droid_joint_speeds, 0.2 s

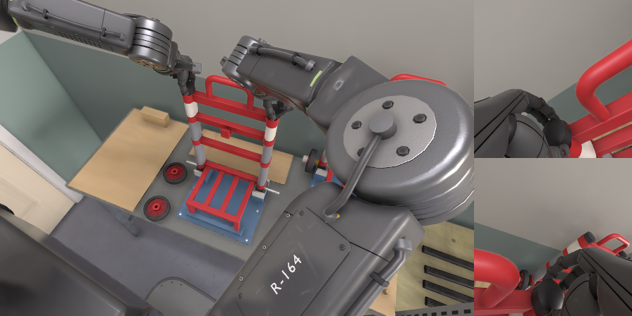R joints 126 19 -127 94 85 -69 100, 589 -99 452, 1 0 -100, 89 -45 1, 19, tips 0 24 102, 23 57 105, 0 54 104, -8 35 48, -18 34 43. L joints 130 29 -127 106 81 -67 96, 556 133 454, 0 0 -100, -94 -34 0, 29, tips 14 -24 104, 20 -66 105, 5 -66 104, -9 -36 47, -18 -35 43. Torso joints 821. Base. Camera 162 -223 890, 50 27 -83, 47 -88 0

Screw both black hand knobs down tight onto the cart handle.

[-0.01, -0.02, 0.01, -0.03, 0.03, -0.02, 0.01, 0.96, 0.000, 0.000, 0.000, -0.003, -0.011, -0.004, 0.002, 0.014, 0.009, 0.001, 0.004, -0.006, 0.000, 0.000, 0.000, 0.00, 0.01, 0.00, 0.00, 0.00, 0.01, -0.01, 0.83, 0.000, 0.000, 0.000, 0.000, 0.000, 0.000, 0.000, 0.000, 0.000, 0.000, 0.000, 0.000, 0.000, 0.000, 0.000, 0.000, 0.000, 0.000, 0.00]
